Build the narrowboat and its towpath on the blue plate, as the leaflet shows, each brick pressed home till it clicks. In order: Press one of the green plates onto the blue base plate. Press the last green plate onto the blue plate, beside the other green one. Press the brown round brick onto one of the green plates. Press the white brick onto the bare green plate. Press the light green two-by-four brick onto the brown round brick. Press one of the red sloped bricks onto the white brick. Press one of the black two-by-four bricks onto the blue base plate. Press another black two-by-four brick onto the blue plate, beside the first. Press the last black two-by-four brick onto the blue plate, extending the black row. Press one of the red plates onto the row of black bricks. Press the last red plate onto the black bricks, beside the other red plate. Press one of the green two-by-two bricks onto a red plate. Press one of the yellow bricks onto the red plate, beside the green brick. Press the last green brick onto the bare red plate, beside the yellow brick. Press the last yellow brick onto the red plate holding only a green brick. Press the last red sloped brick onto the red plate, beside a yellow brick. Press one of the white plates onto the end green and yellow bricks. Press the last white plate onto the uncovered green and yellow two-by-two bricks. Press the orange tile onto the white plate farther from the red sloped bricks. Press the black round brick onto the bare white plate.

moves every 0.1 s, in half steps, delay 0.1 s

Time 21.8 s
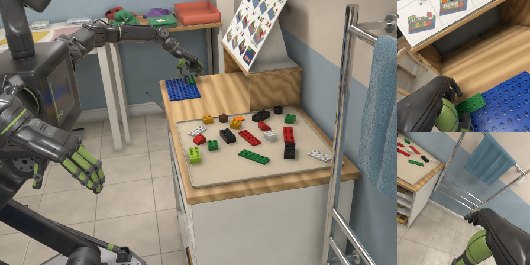C528 R434613415500600500600500498096t515488623i521606624m504606625r487607622l472604602e356615398 L486667687504598480401501484021t516478606i517428608m506457573r490460563l479461556e396606660

L501500499510502502500i502512500
L501500499513502502500i501505500
L503498500513502502500t500496500i500505500
L500500500513502502500t500497500i500503500
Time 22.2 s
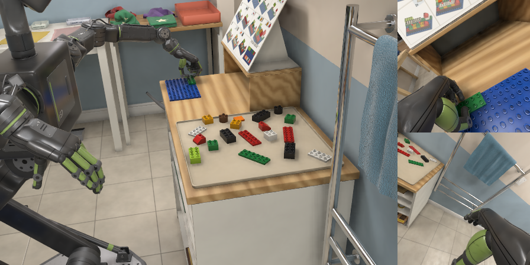C528 R434613415500600500600500498096t515488623i521606624m504606625r487607622l472604602e356615398 L486667687503599486401501485004t517467607i518440608m506456574r490460566l478461560e395605660

L500498500513502502500t500502498i501507497m500500499r500500499l501500499
L500500500514500504500t500502500i500501500m500501500r501500500
L503500500513500502500t501497498i501505498m500500499r500500499l500500499
L501504499508502500500t502487494i502510494m500500497r500500497l500500498
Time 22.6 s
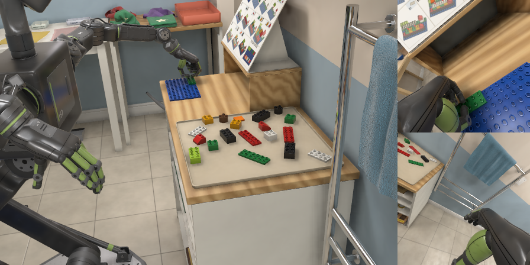C528 R434613415500600500600500498096t515488623i521606624m504606625r487607622l472604602e356615398 L486667688501600496401500486000t517466606i519445607m506457574r490460566l479461559e394604660

L501510499t500498499i500501499m500500501r499500500l500500501
L500518500t499502502i499494503m500500502l500500501
L499524499t499503503r500500502
L494532497
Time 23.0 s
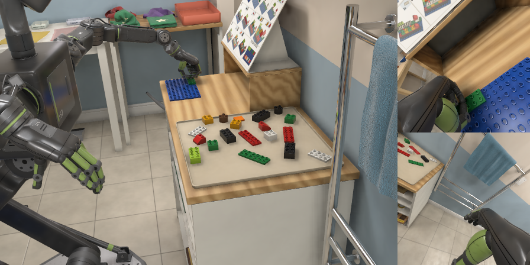C528 R434613415500600500600500498096t515488623i521606624m504606625r487607622l472604602e356615398 L486669688501600499401501486000t518462604i519447605m506457574r490460565l479461559e394604660

L493542498i499495504
L493548498t499504504i498495505
L493552498t500504503i499495504
Lt500500502i499499502m500500499r500500499l501500499
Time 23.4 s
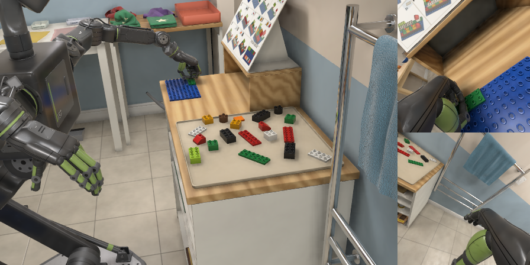C528 R433613414500600500600500498096t515488623i521606624m504606625r487607622l472604602e356614398 L486670688504600500401504486000t518460603i519445604m506456574r490460566l478461559e394604660

L496546498t501497500i500503501m500500497r500500497l501500497
L499522499t501492498i501507500
L501498499t502488495i502511497m500500497r500500497l501500497
L500482497t501490496i501509498m500500497r500500497
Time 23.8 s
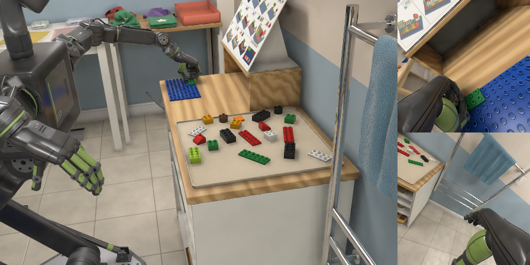C528 R433613415500600500600500498096t515488623i521606624m504606625r487607622l472604602e357614398 L486671688503600499401503486000t518458603i520446603m506456572r490460563l479461557e394604660

L500474497t499505503i499496504m500500502r500500502l500500503
L501476499m500500504r500499504
hold
Lr500500502
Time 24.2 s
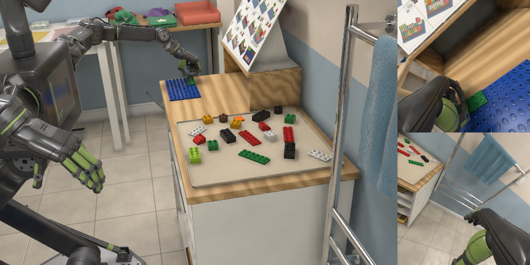C528 R434613415500600500600500498096t515488623i521606624m504606625r487607622l472604602e356615398 L486667688501600499401501486000t517461606i520445608m506457573r490460564l479461558e393603660

hold
L501492499t500508500i499492499
L502470496t499519500i497481499
L506452483t499517501
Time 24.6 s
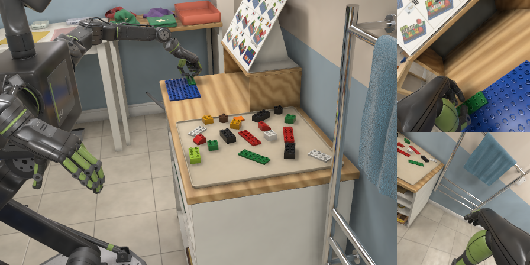C528 R434613415500600500600500498096t515488623i521606624m504606625r487607622l472604602e356615398 L486666688501600499401501487005t517467606i518438608m507456574r490460566l479461559e393603660

L518452451500496500500t500511501i499490500
L529466419499494501500t500504500
L536482403499492501500
L539494397499492501500
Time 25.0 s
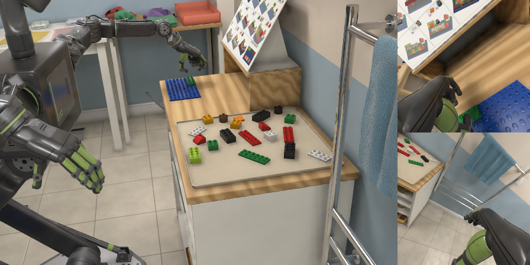C528 R433613415500600500600500498096t515488623i521606624m504606625r487607622l472604602e356615398 L490657676501600499401501483027t516482607i516424608m507456574r490460566l479461559e392602660

L538500396497490500500
L538500396499488499500
L536500397500488500500
L538500396499488501500
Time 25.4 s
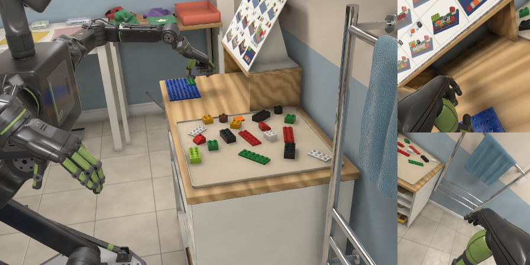C528 R434613415500600500600500498096t515488623i521606624m504606625r487607622l472604602e356615398 L499657651501600499403501475027t516482607i516424608m507456574r490460566l479461559e399607659

L537500398497486500500
L537500398497486500500
L536500397499486501500e571534474
L535500395500484500500e575532467
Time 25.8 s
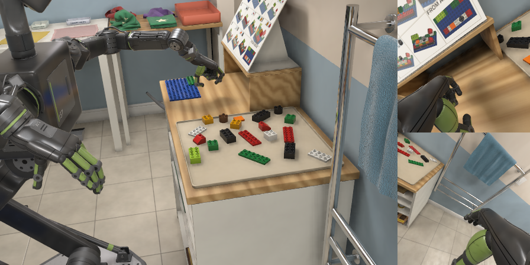C528 R434613415500600500600500498096t515488623i521606624m504606625r487607622l472604602e356615398 L506657632502600497406500466027t516482607i516424608m507456574r490460566l479461559e409613656

L536500397499484499500e578534458
L536502397499486499500e582532450
L533500397499484501500e583526443
L532498398500484500500
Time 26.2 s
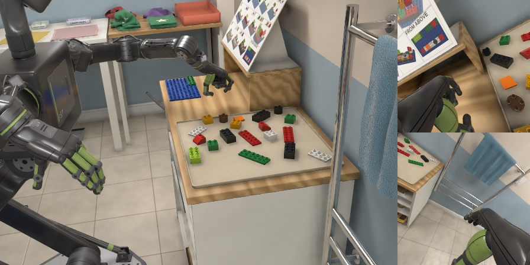C528 R434613415500600500600500498096t515488623i521606624m504606625r487607622l472604602e357615398 L514657607502600496412500453027t516482607i516424608m507456574r490460566l479461559e431621645

L530498397499486499500
L530500397499486499500
L528500397499484499500
L526500398500484500500
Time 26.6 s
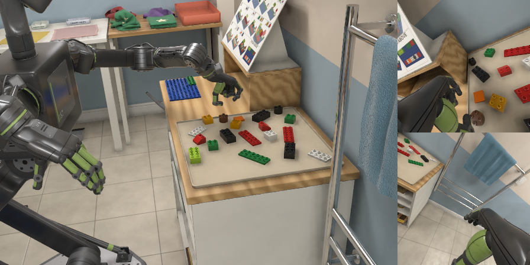C528 R434613415499600500600501498096t515488623i521606624m504606625r487607622l472604602e357615398 L520657587504600495417500445027t516482607i516424608m507456574r490460566l479461559e443625633

L525498396499486499500e558500409
L525498396499486499500e553494406
L523498398499486499500
L522500396499488499500
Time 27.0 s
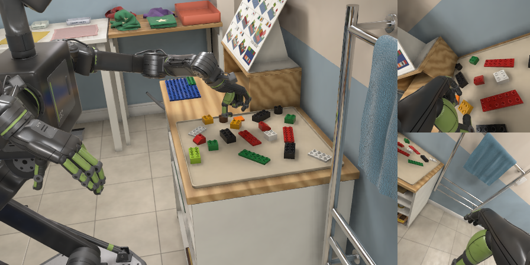C528 R434613415499600500600501498096t515488623i521606624m504606625r487607622l472604602e356615398 L526657565504600495423500436027t516482607i516424608m507456574r490460566l479461559e456626613

L520498398499488499500
L520498398500488497500
L522498396500490497500
L519504399499492499500e508478387
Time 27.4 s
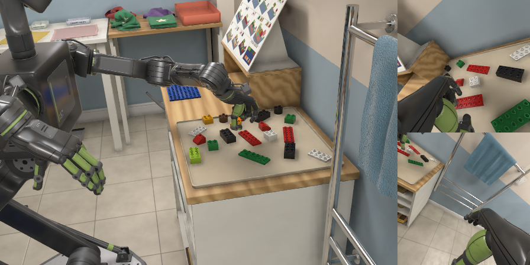C528 R434613415499600500600501498096t515488623i521606624m504606625r487607622l472604602e357615398 L531657542505600495429500429027t516482607i516424608m507456574r490460566l479461559e463624590

L517516406499492499500e501466397
L515528421499492499500e495466408
L511534455e493482439
L505532482e493494474
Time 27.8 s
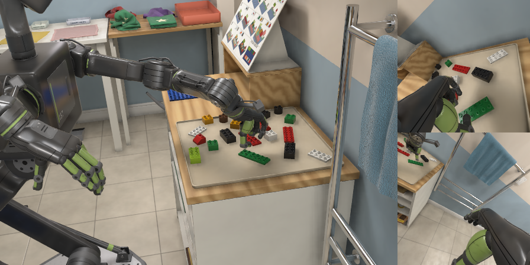C528 R434613415499600500600501498096t515488623i521606624m504606625r487607622l472604602e357615398 L534663522505600495434500425027t516482607i516424608m507456574r490460566l479461559e464618564

L501518499499500499500e497498494
hold
hold
hold
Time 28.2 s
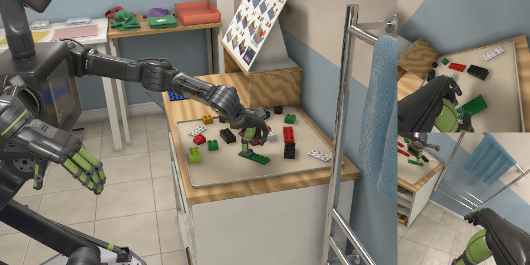C528 R434613415499600500600501498096t515488623i521606624m504606625r487607622l472604602e357614398 L535665522506600494434500425027t516482607i516424608m507456574r490460566l479461559e464617564

hold
hold
L497498506
hold
hold
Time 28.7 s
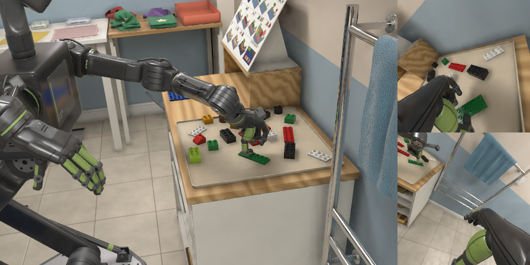C528 R434613415499600500600501498096t515488623i521606624m504606625r487607622l472604602e357614398 L535665522506600494434500425027t516482607i516424608m507456574r490460566l479461559e464617565

hold
L494520500500502500500e499506501
L492540500e499510501
L494538500e496510498
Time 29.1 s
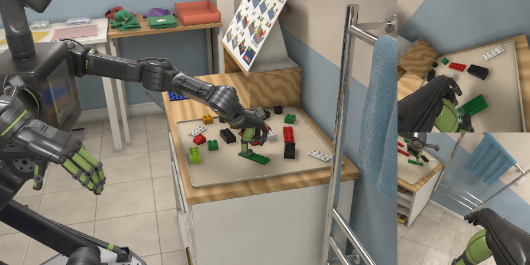C528 R434613415499600500600501498096t515488623i521606624m504606625r487607622l472604602e357614398 L534667522506600494433500426027t516482607i516424608m507456574r490460566l479461559e464618565

L499522501
hold
hold
hold
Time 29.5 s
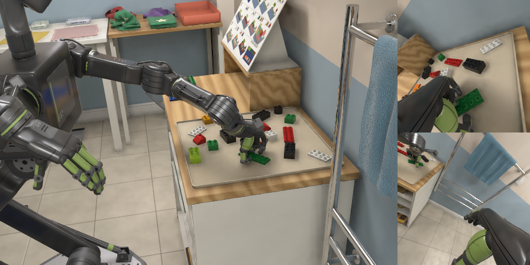C528 R434613415499600500600501498096t515488623i521606624m504606625r487607622l472604602e357614398 L534673522506600494433500426027t516482607i516424608m507456574r490460566l479461559e463620564

Lt500495500i500505500
hold
Li501505500
Li501505500
Li501505500
